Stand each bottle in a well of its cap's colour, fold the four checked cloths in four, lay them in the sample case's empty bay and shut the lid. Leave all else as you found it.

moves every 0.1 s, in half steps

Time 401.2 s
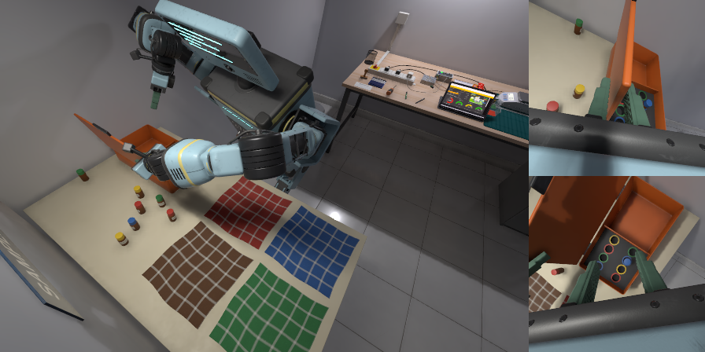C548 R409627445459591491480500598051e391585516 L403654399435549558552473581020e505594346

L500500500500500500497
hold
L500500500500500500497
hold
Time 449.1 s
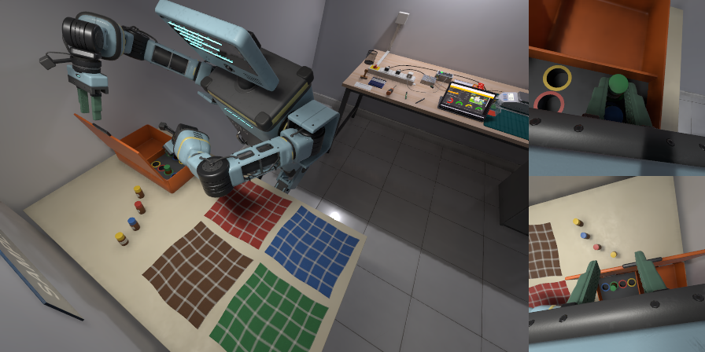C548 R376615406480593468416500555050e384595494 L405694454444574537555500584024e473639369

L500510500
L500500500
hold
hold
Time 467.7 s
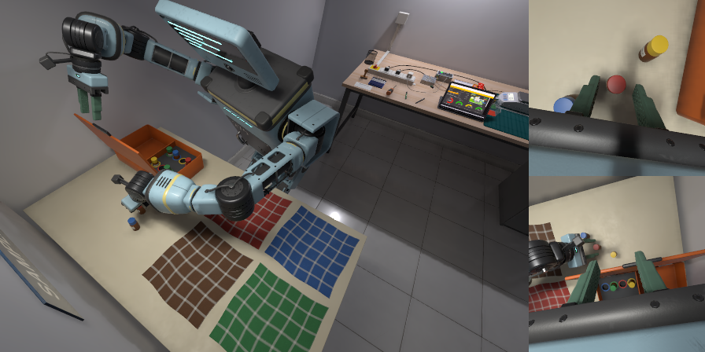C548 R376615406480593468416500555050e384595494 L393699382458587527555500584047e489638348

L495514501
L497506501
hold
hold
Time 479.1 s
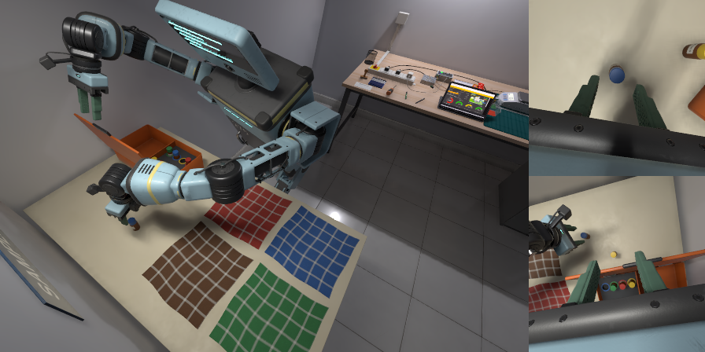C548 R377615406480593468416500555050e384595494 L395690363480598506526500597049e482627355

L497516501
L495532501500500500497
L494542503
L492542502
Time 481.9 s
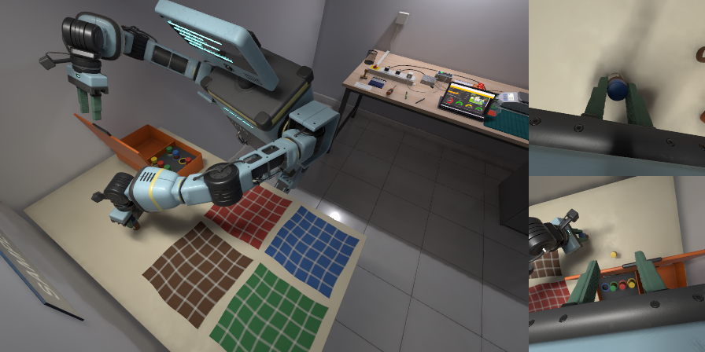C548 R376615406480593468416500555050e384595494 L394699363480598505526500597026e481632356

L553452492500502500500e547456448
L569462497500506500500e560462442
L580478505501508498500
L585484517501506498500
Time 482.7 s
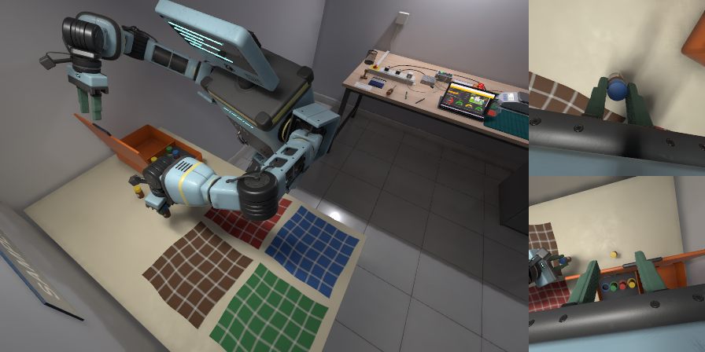C548 R377615406480593468416500555050e384595494 L425687371479598507535500594026e505618337

L552468565501512498500e516468496
L551468567501512498500e513464501
L547468567500512500500
L537470571500514500500
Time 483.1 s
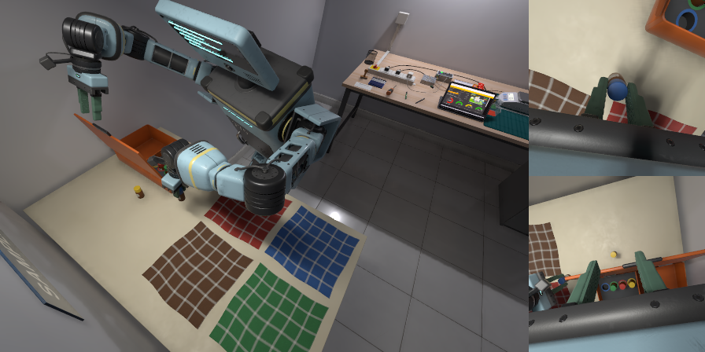C548 R376616406480593468416500555050e384595494 L436680386481598509543500590026e508612337

L523468576500512500500
L505474582501510498500
L485476584501510498500
L466482577501510498500
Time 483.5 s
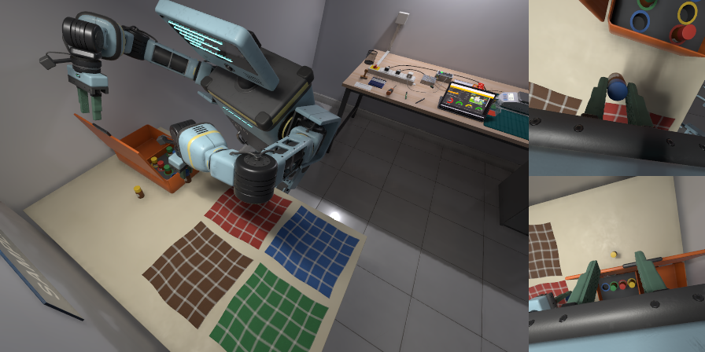C548 R377615406480593468416500555050e384595494 L437674403482598511551500586026e500607343

L451488571500510500500
L438496559e436500557
L431506550e440504558
L439524536
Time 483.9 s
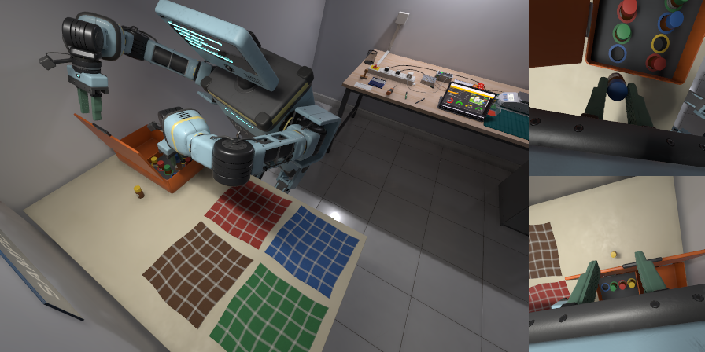C548 R376615406480593468416500555050e384595494 L425673416483598511554500584026e486608355

L453542525
L472554512
L490554501
L500542500
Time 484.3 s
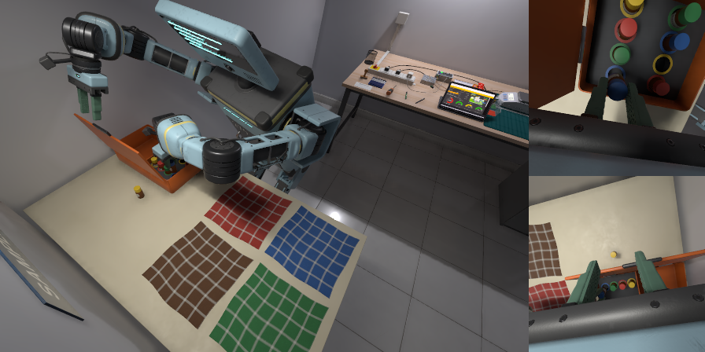C548 R376615406480593468416500555050e384595494 L418683419483598511554500584026e480614360

L502530501
L502516501
L500506500
hold
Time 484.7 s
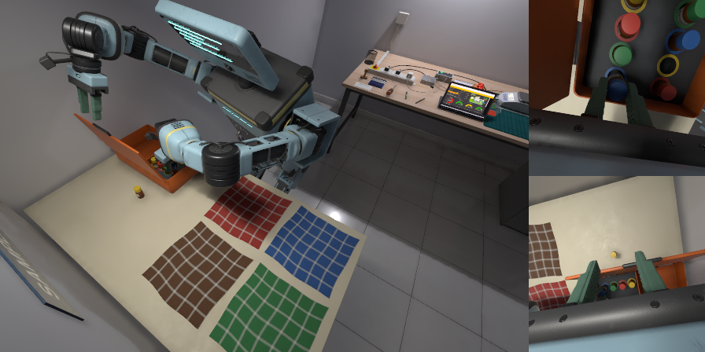C548 R376615406480593468416500555050e384595494 L418687419482598511554500584026e480616360

hold
hold
L498504499
L497508501
L497510501
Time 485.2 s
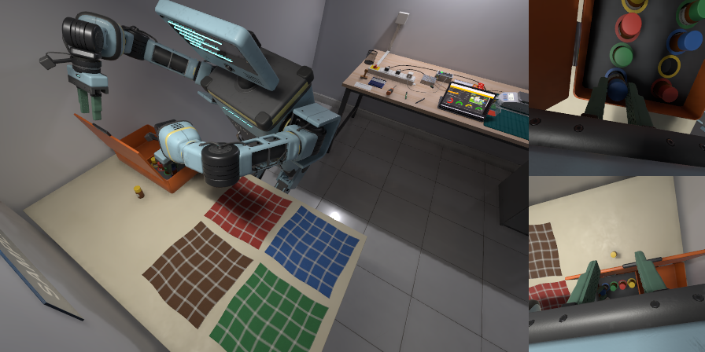C548 R376615406480593468416500555050e384595494 L418689420482598511554500584026e480617360

L500512500
L500512500
L500512500
L500510500
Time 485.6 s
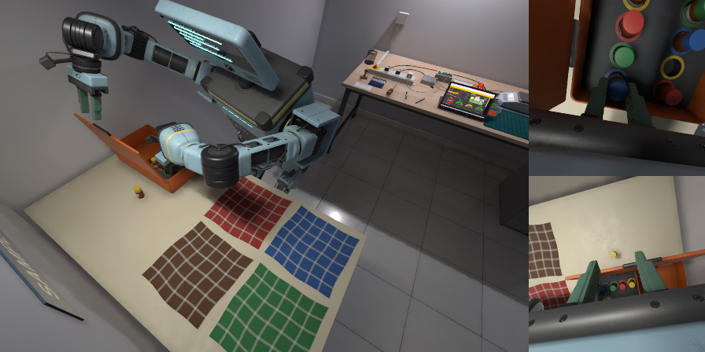C548 R376615406480593468416500555050e384595494 L418691419482598511554500584026e479618360

L500510500
L500510500
L500512500
L500512500
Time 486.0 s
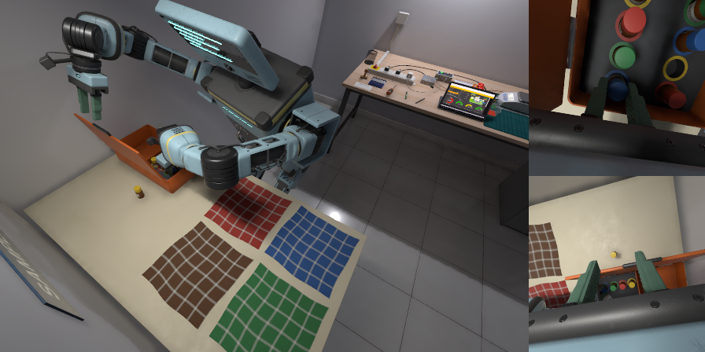C548 R376615406480593468416500555050e384595494 L418694420482598511554500584026e479620360

L500512500
L498512499
L498510499
L500510500
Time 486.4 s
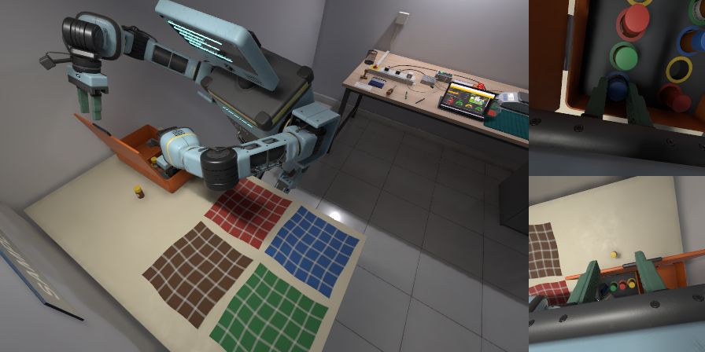C548 R377615406480593468416500555050e384595494 L417695419482598511554500584026e479621360

L500500500
hold
hold
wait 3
L500500500500500500511
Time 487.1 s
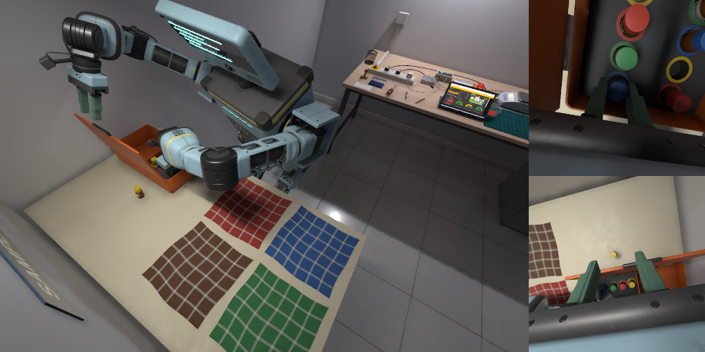C548 R376615406480593468416500555050e384595494 L417695419482598511554500584026e479621360

hold
hold
hold
L500496500
L502484501
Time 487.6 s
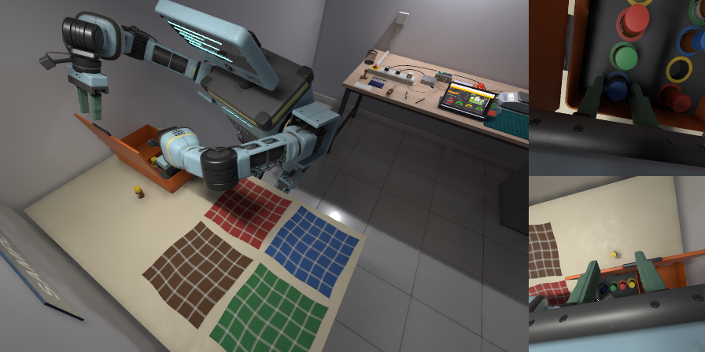C548 R376615406480593468416500555050e384595494 L418695419482598511554500584037e479621360

L502468501
L504448498
L509438493502500501506
L525450482506504506500
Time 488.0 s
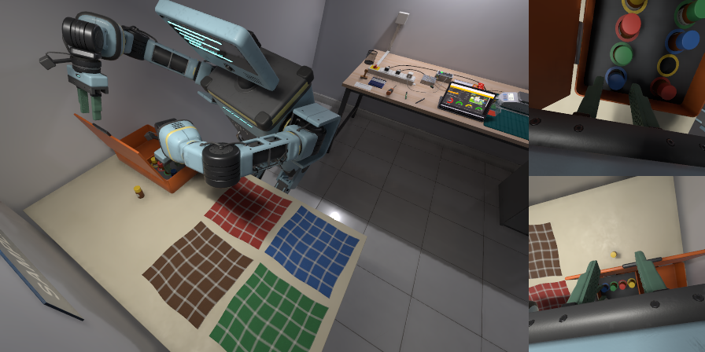C548 R376615406480593468416500555050e384595494 L418687419482598512554500584037e481616359

L542466469509506512507
L553480457509506512500
L555488454509508512500
L549492452511510513500e577506436
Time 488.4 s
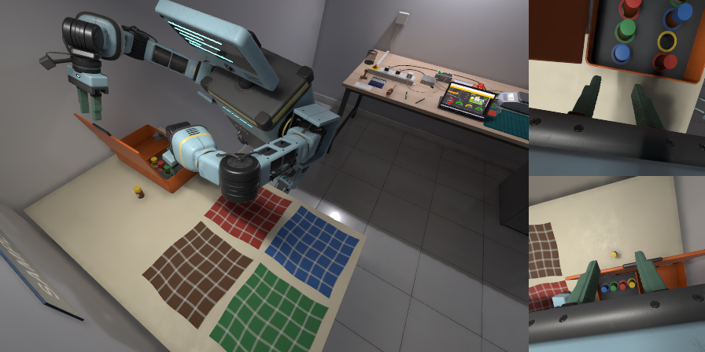C548 R377615406480593468416500554050e384595494 L429680411474595519559500581044e495614345

L539496449511510516503
L516502442513512517500
L494510436516516516500
L478512431518516517500
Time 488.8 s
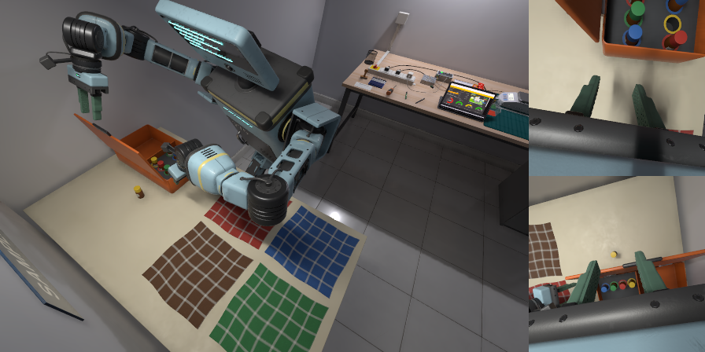C548 R377615406480593468416500555050e384595494 L433680398465588532566500575047e511621333

L469514435516514516500
L459514443512516514500
L448514453512516512500
L438514468509514508500
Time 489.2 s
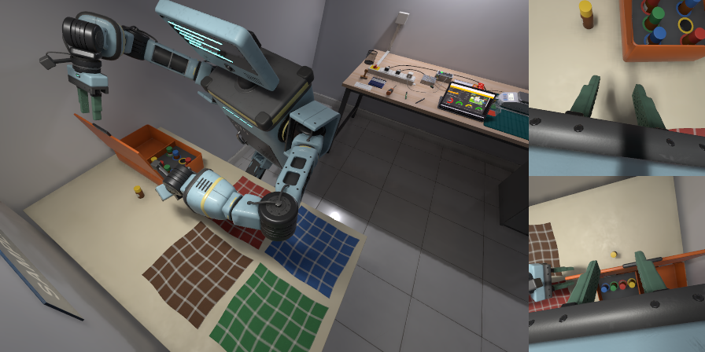C548 R377615406480593468416500555050e384595494 L424683386460580545574499567047e516632331

L429514483508514507500
L425512498506514506500
L426512507506512506500
L428514520504512505500e432522544
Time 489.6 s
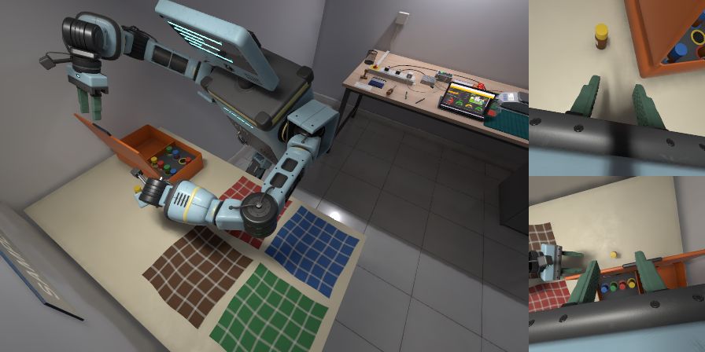C548 R376615406480593468416500555050e384595494 L409686384462575554581499559047e504640337

L432518529502514504500e431516550
L436518534501512503500
L442518535500510500500
L451514532500510500500
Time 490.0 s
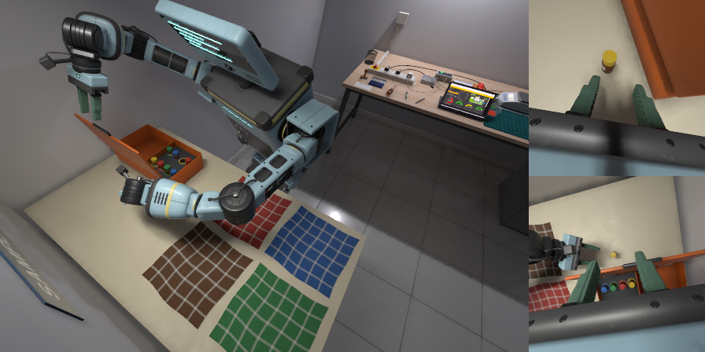C548 R376615406480593468416500555050e384595494 L395690391466574558586499551047e489643349

L460512525499508502500
L470510519499504502500
L479506513500502500500
L490502506
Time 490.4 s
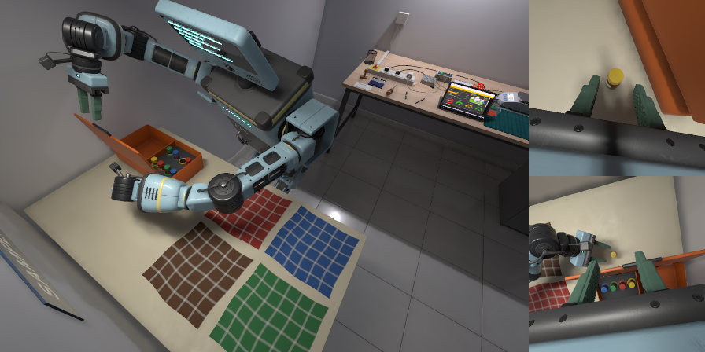C548 R376615406480593468416500555050e384595494 L388692396469574560588500547047e481645358

hold
L500500500
hold
L499502502
L496512507
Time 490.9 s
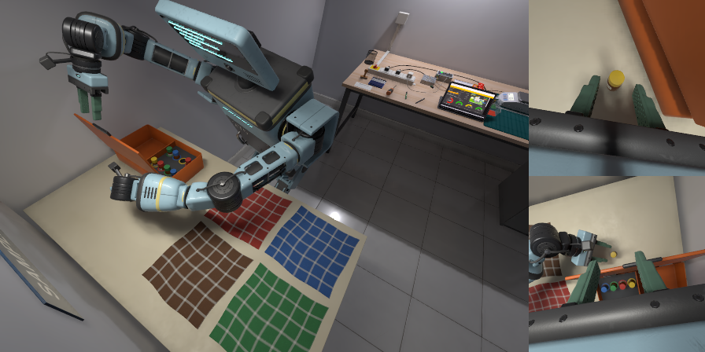C548 R377615406480593468416500555050e384595494 L387692396469574559588500547047e481645359

L495526513
L492534518
L491536520
L492530518
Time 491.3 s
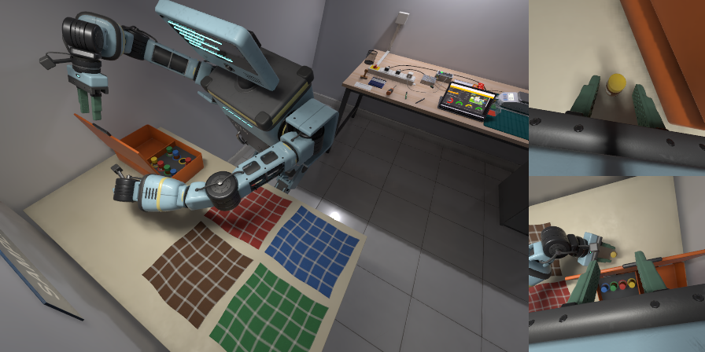C548 R376615406480593468416500555050e384595494 L386698400469574560588499547047e479648363

L495520513
L497510505
hold
hold
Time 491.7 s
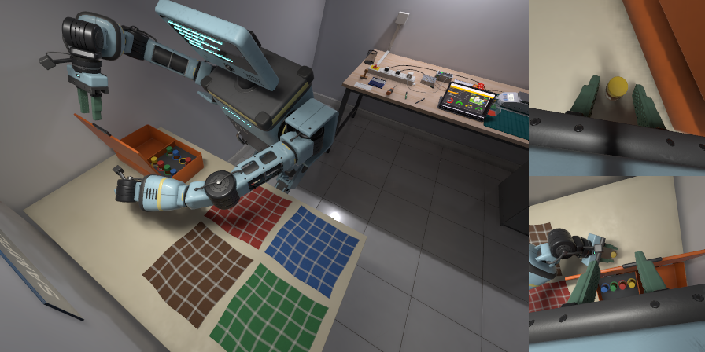C548 R376615406480593468416500555050e384595494 L385701401469574559588500547047e478650364

L500500500500500500496
hold
L500500500500500500496
hold
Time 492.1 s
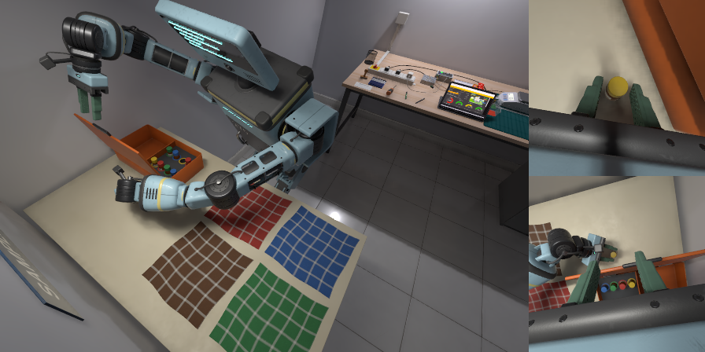C548 R376615406480593468416500555050e384595494 L385701401469574559588500547039e478650364

L500500500500500500496
hold
L500500500500500500496
hold
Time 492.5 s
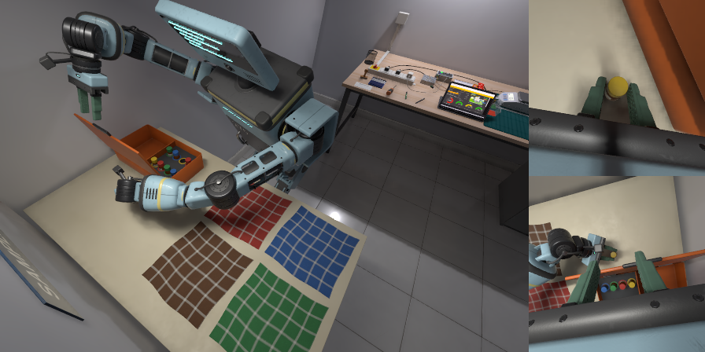C548 R376615406480593468416500555050e384595494 L385701401469574559588500547031e478650364

L500500500500500500496
hold
L500500500500500500496
hold
L500500500500500500496
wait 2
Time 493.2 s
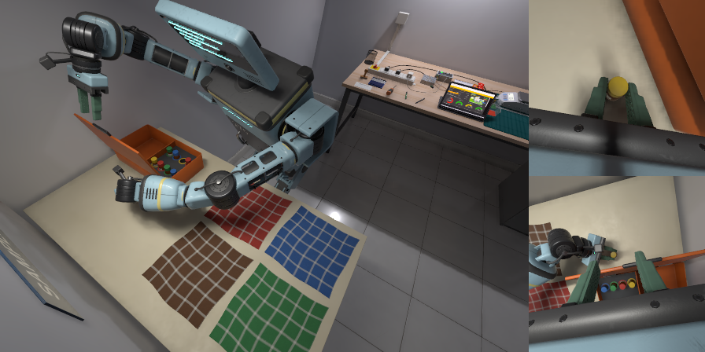C548 R376615406480593468416500555050e384595494 L385701401469574559588500547026e478650364

L504490489
L511478477
L523468465
L538468460500498500500
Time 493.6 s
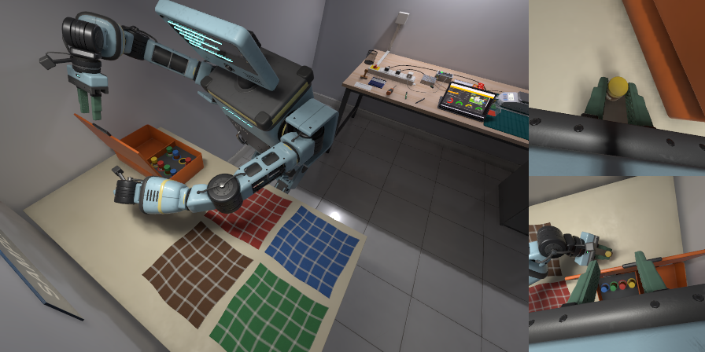C548 R376615406480593468416500555050e384595494 L388696396469574559588500547026e481648360

L550470458500496500500
L563476460500494500500
L568478463500492500500
L569476466500490500500e574478437
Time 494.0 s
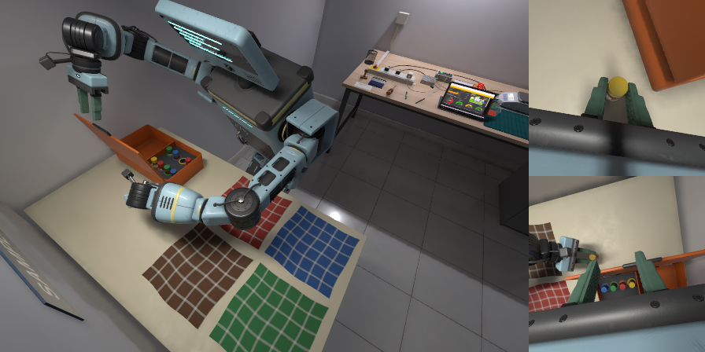C548 R376615406480593468416500555050e384595494 L402691387465574557585500552026e495645345

L568472475500486500500e576470442
L570470488501484498500
L569468501501484498500
L566466513500484500500
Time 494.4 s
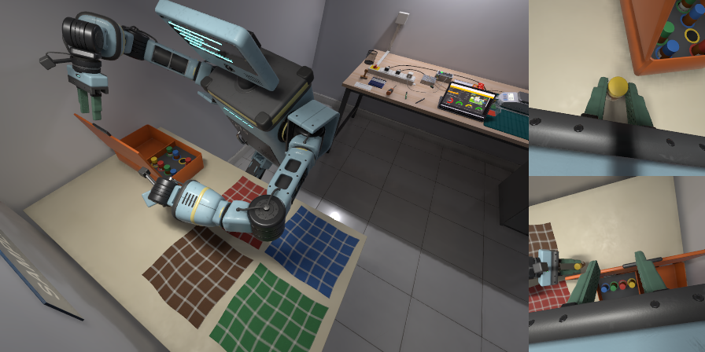C548 R377615406480593468416500555050e384595494 L417684385458574552578500562026e511638333

L557466529500482500500
L548466545500482500500
L537466556501482498500
L530468564501484498500
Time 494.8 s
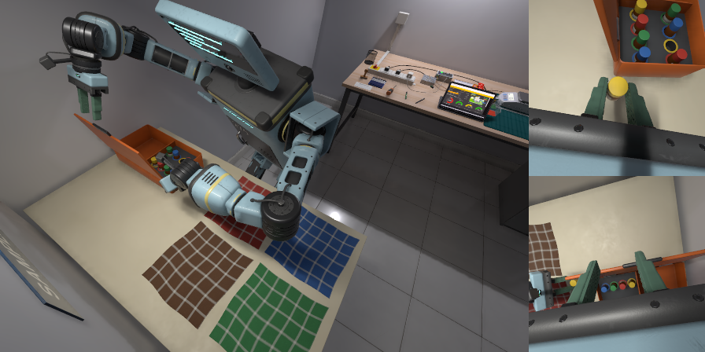C548 R377615406480593468416500555050e384595494 L427677395451574546569500573026e518630330

L525470568500486500500e487456506
L521474570502486501500e477460512
L516480572503484499500
L512486574501484498500
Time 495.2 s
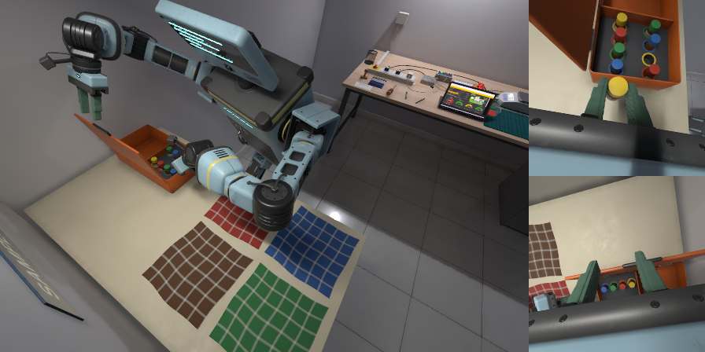C548 R377615406480593468416500555050e384595494 L431672411447574541561500580026e513622332

L503490578500488500500
L493498579
L482504578500496500500
L473504574500496500500e430500547
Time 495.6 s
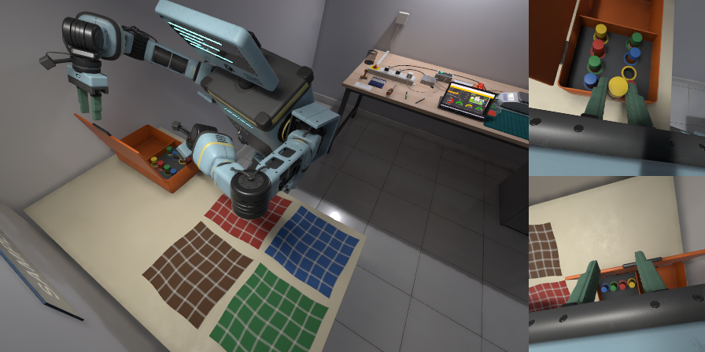C548 R376615406480593468416500555050e384595494 L429671428445574538557500582026e499622340

L468504574502496501500e431500554
L467510569
L471530557501498498500
L473542542
